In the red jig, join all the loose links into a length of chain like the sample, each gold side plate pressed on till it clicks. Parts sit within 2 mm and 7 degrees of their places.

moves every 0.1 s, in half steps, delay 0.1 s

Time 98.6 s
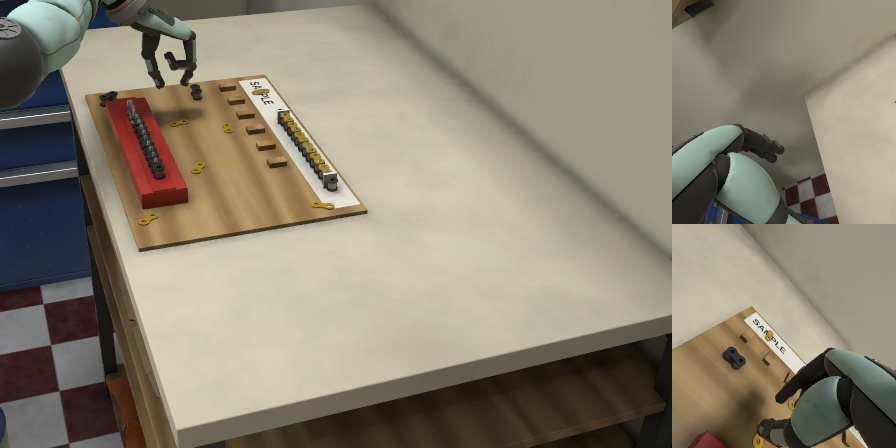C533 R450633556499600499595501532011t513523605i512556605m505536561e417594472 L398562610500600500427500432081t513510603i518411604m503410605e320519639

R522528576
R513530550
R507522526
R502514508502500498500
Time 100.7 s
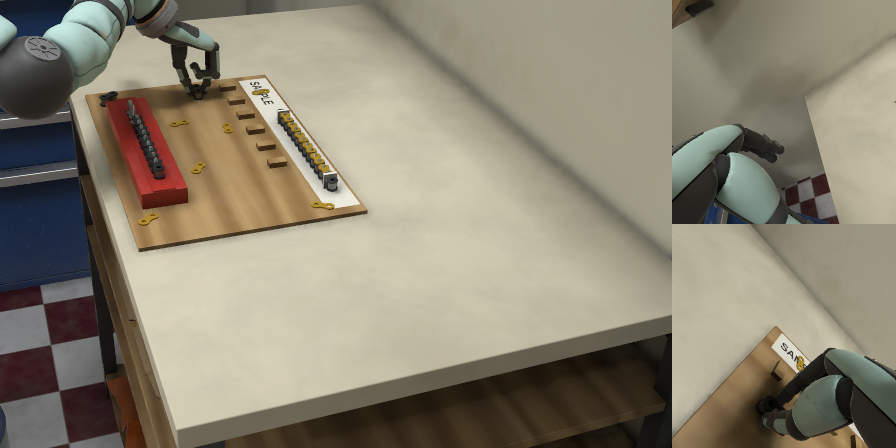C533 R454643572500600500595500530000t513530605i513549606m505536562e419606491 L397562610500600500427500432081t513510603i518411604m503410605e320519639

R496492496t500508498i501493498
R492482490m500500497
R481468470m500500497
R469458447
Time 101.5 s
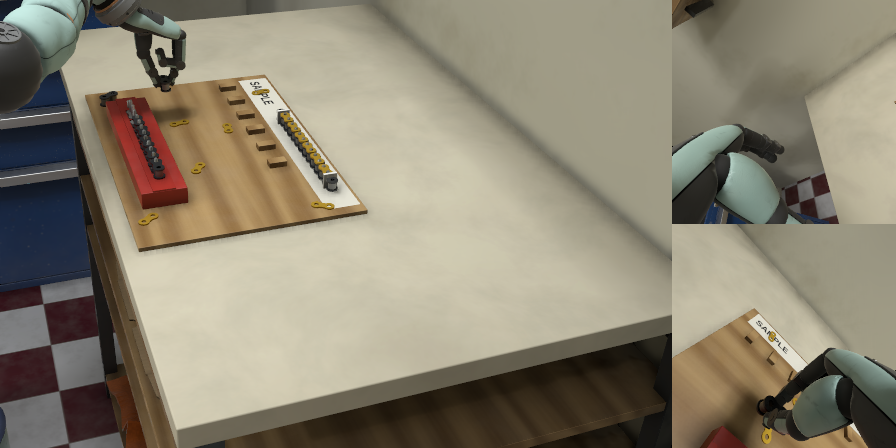C533 R444632551501600501595499530000t512531605i513549606m505537557e417595472 L397562610500600500427500432081t513510603i518411604m503410605e320519639

R463500437498500502500
R477502463
R488504482
R494506494
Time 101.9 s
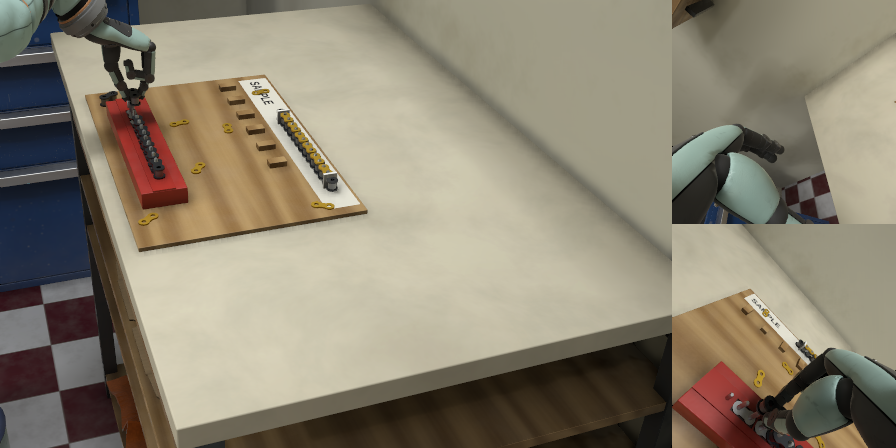C533 R437631539501600500595499530000t513531605i513549606m505537556e410584458 L397562610500600500427500432081t513510603i518411604m503410605e320519639

hold
hold
hold
R498506500502502498500
R498512500502504496500
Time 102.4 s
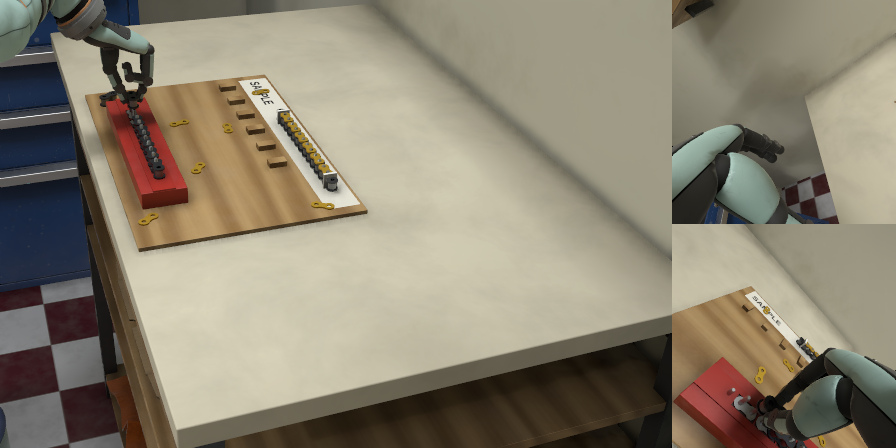C533 R437632539500600500595500530000t513531605i513549606m505537556e410583457 L397562610500600500427500432081t513510603i518411604m503410605e320519639

R498518498502504498500
R498522500
R498520500
R498516500
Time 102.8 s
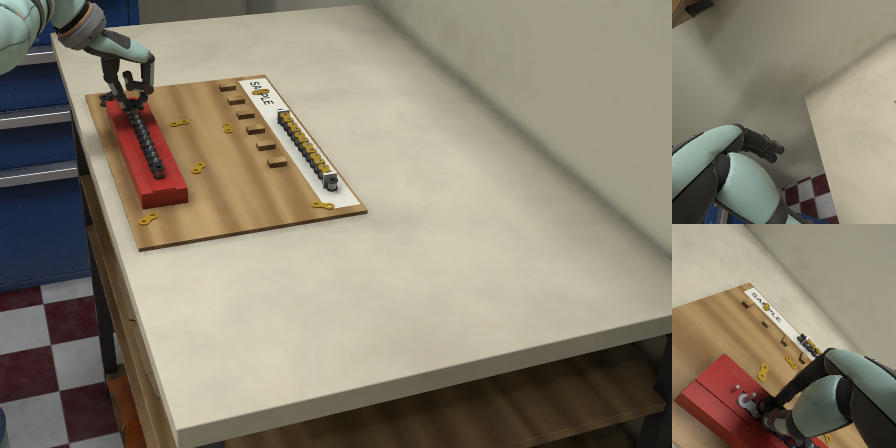C533 R437635539501600501596498528000t513531605i513549606m505537556e409587457 L397562610500600500427500432081t513510603i518411604m503410605e320519639

hold
hold
R498502500
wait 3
Rt501504499i501496499
R498504500t500501500i500499500
Rt500499500i500501500
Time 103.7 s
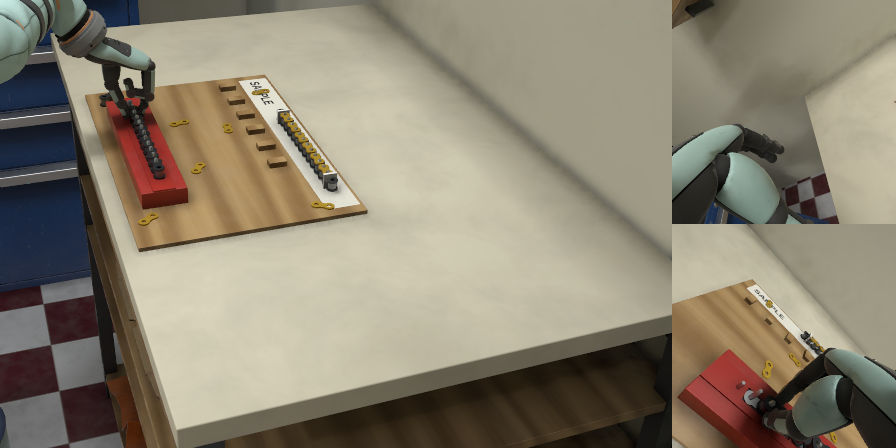C533 R437637539501600501596498528000t513531605i513549606m505537556e408589457 L397562610500600500427500432081t513510603i518411604m503410605e320519639

R498502500t500498500i500502500
R498498500t500498500i500502500
R496496500t500501500i500499500
R496490500500498500500t500496500i499504500
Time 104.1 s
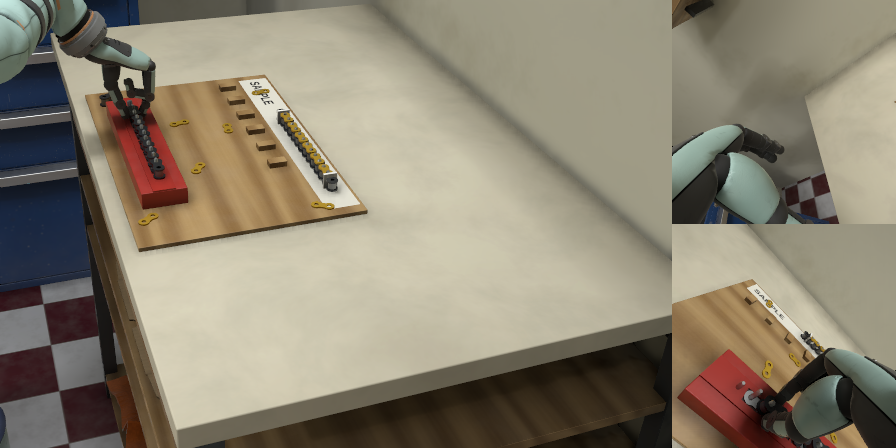C533 R437637539501600501596498528003t512529605i513551606m505537556e408589457 L397562610500600500427500432081t513510603i518411604m503410605e320519639

R496484502500492500500t500492499i499507499m500499503
R492482508500478500500i499506499
R488482516500462500500i500504500m500498503
R485488526500442500500t500498500m500499503
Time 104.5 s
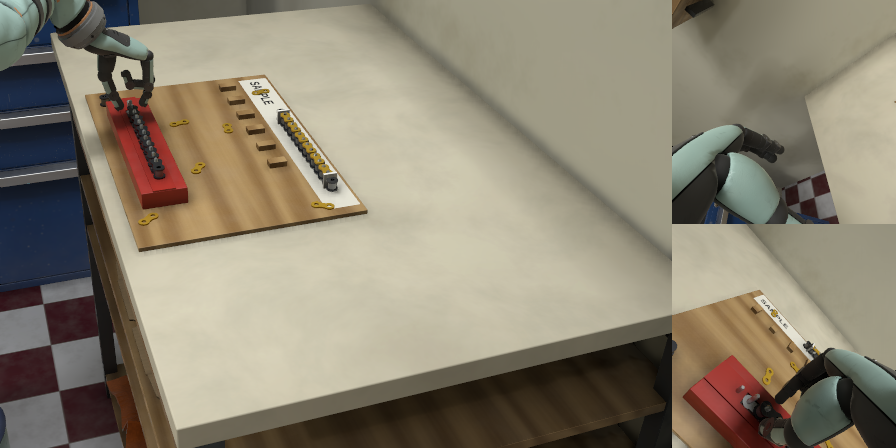C533 R436634540501600501592499539011t512523604i513556605m505536558e409585456 L397562610500600500427500432081t513510603i518411604m503410605e320519639

R481498534500426500500m500500502
R477502539500416500500e504478500
R477500539500412500500m500501501e512480512
R477500539500412500500m500501501e520484522
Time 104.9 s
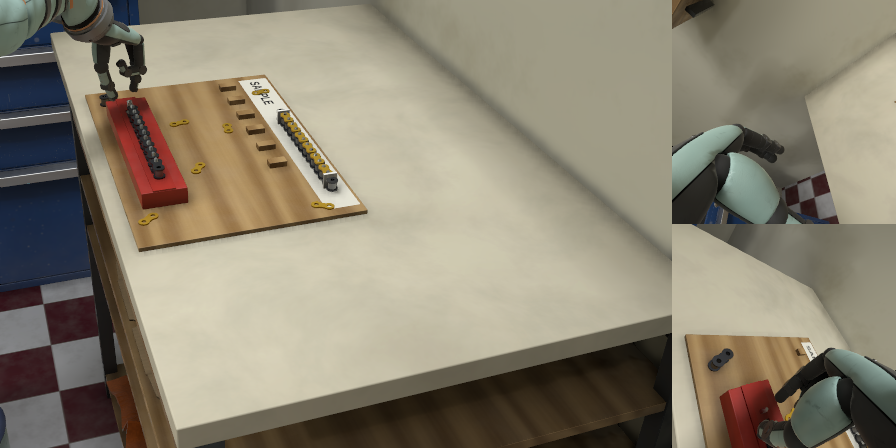C533 R432633548501600500556500583013t512521605i513557606m505535560e409580455 L397562610500600500427500432081t513510603i518411604m503410605e320519639

R477500541500410500500m500501501e525504527
R479500540500412502500m500501501e527530537
R477502539500412502500m500501501e529548551
R477508539500416502500
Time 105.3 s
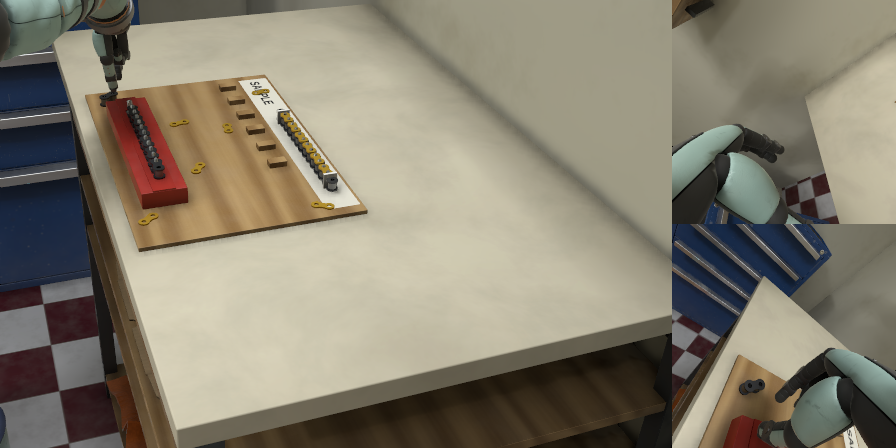C533 R428633556500600500493500600013t512521605i513557606m505536561e414581462 L397562610500600500427500432081t513510603i518411604m503410605e320519639

R479516534500424500500
R483524526500440500500
R486526518500460500500
R492520510500478500500
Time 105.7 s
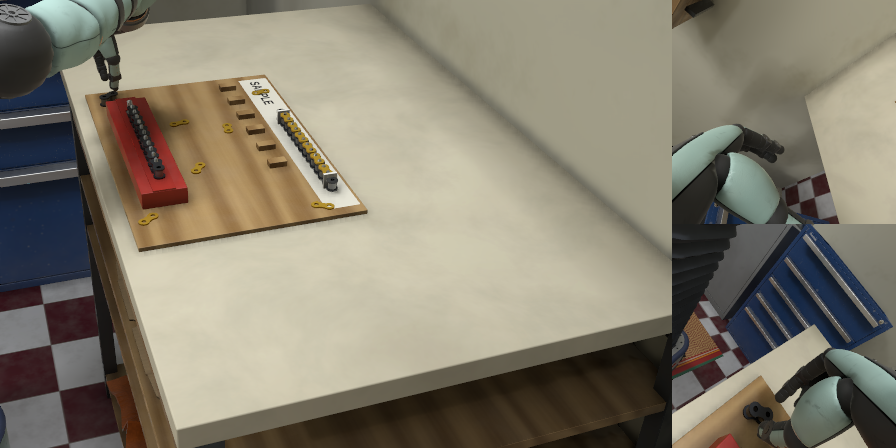C533 R424637563500600500444500583013t512521605i513557606m505537562e419592474 L397562610500600500427500432081t513510603i518411604m503410605e320519639

R496514504
hold
hold
hold
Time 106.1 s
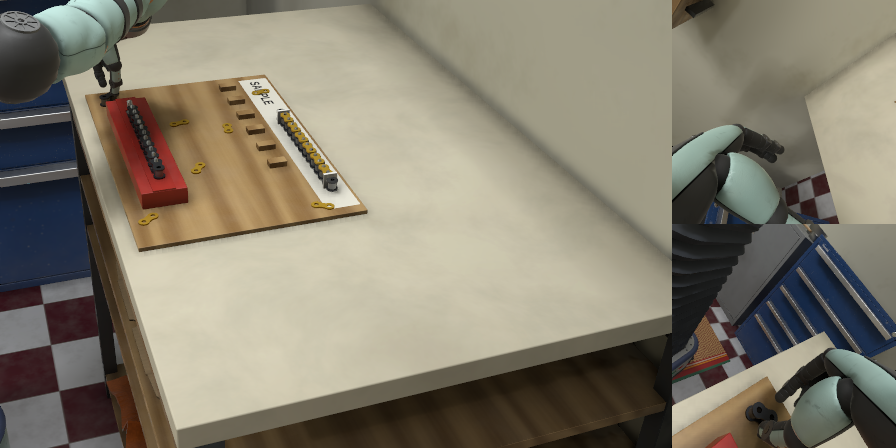C533 R423639564500600500439500579013t512521605i513557606m505537562e420595478 L397562610500600500427500432081t513510603i518411604m503410605e320519639

R498510498
R496520498500502498500t500503500i500496500
R496518500t500505500i500494500
R498514500t500505500i500494500
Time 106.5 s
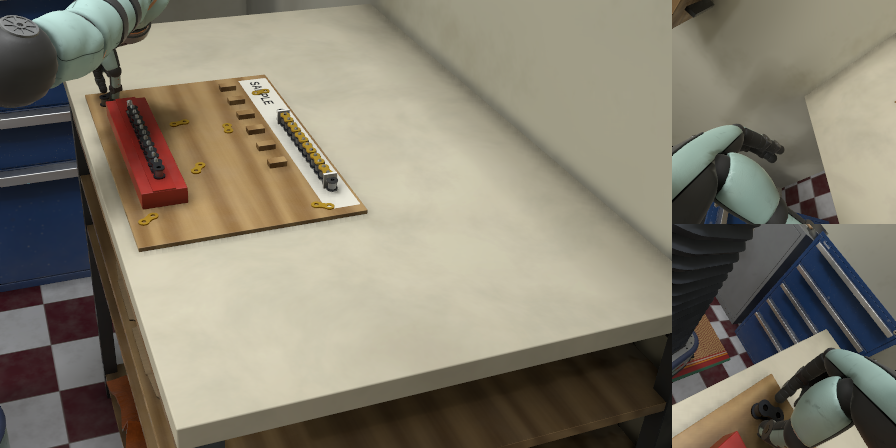C533 R423642564500600500440500580011t512523605i513556606m505537562e419596477 L397562610500600500427500432081t513510603i518411604m503410605e320519639

Rt500505500i500493500
Rt500505500i501493500
Rt500505500i501493500
Rt500505500i501493499
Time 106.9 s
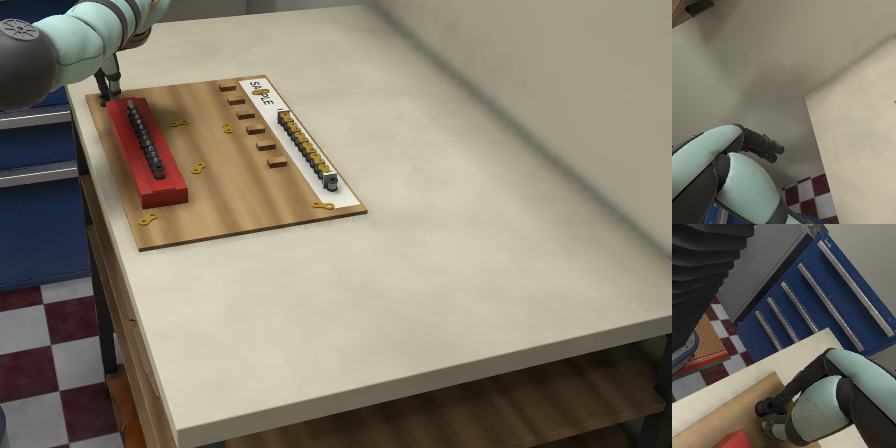C533 R423643564501600500440500580002t512528605i513548606m505537562e419597477 L397562610500600500427500432081t513510603i518411604m503410605e320519639

Rt501503499i501495498
Rt501506498i501492497m500500498
Ri501493497m500500497
R498494500500502500500i501494498
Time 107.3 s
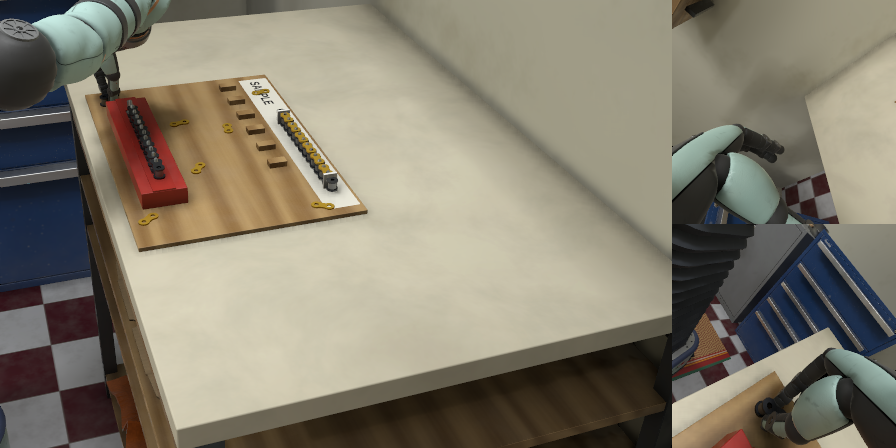C533 R423643564501600500440500580001t513528605i514546606m505537561e419597477 L397562610500600500427500432081t513510603i518411604m503410605e320519639

R498484498500508500500m500500497
R502468494500522500500
R506456488500538500500
R510458480500560500500m500500498
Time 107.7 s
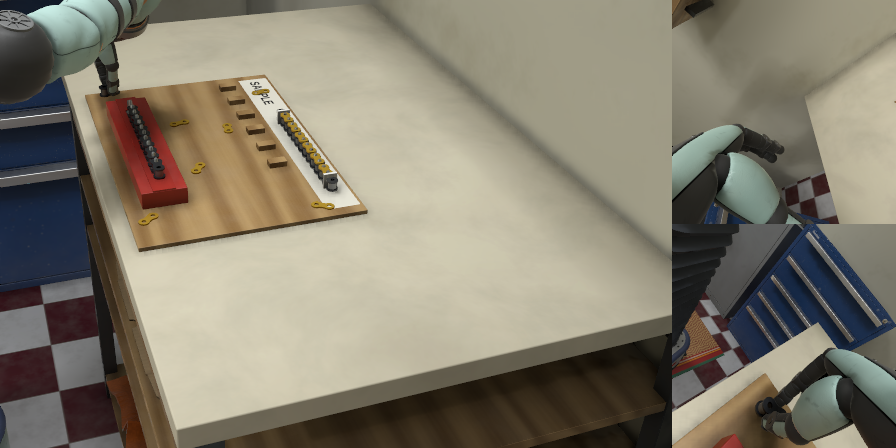C533 R424638563501600500450501587000t513529605i514547606m506537558e419594475 L397562610500600500427500432081t513510603i518411604m503410605e320519639

R513466474500576500500
R515478472502584500500e479442450
R515490472502588500500e479454462
R515498474500588500500e483472472
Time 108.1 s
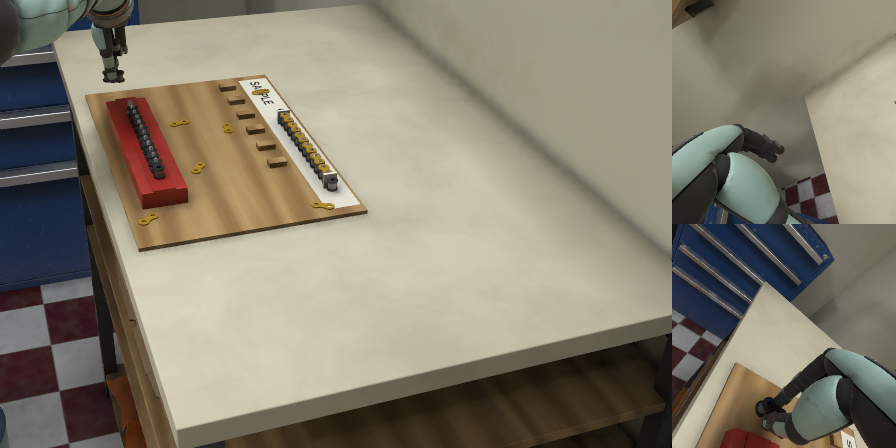C533 R428631557500600499506501600000t513529605i514547606m506537556e416581464 L397562610500600500427500432081t513510603i518411604m503410605e320519639

R515500474500588500500e490490486
R517502472500590498500e494512494
R517502472500588498500
R515500476500580498500
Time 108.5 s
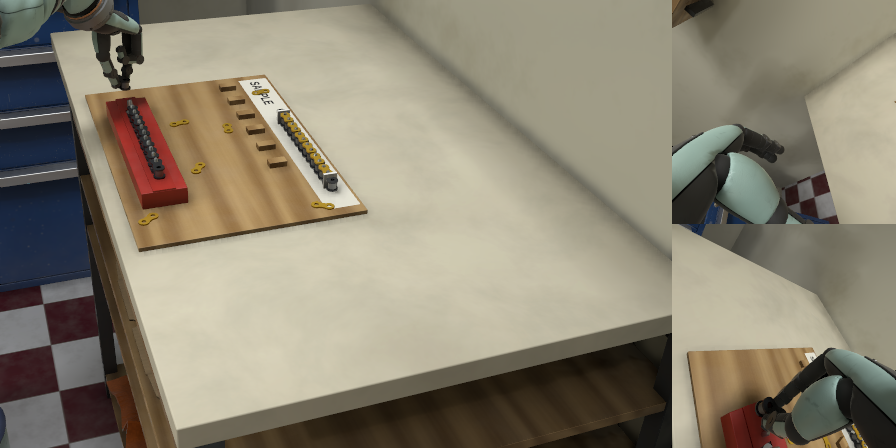C533 R432631551500600500567500574000t513529605i514547606m506537556e413578460 L397562610500600500427500432081t513510603i518411604m503410605e320519639

R513502478498568500500
R510502484498550500500
R504502490498530500500
R500504496498514498500
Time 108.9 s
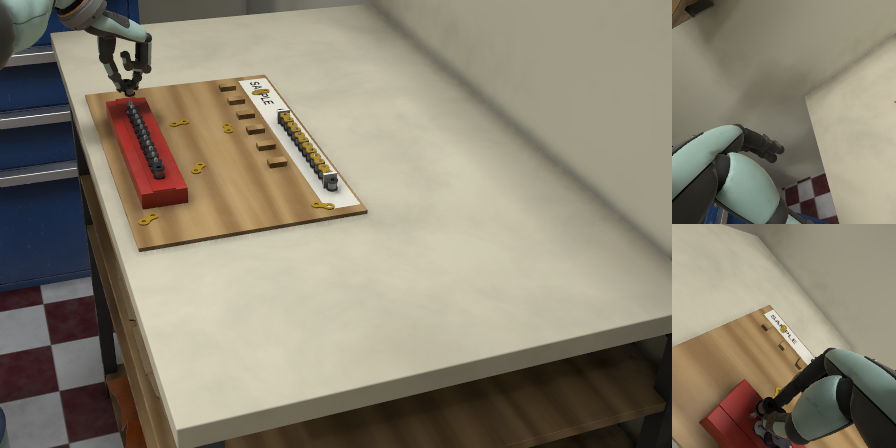C533 R435631547500600500593500537000t513529605i514547606m506537556e415582463 L397562610500600500427500432081t513510603i518411604m503410605e320519639

R498506498
R498504500498500500500
hold
hold
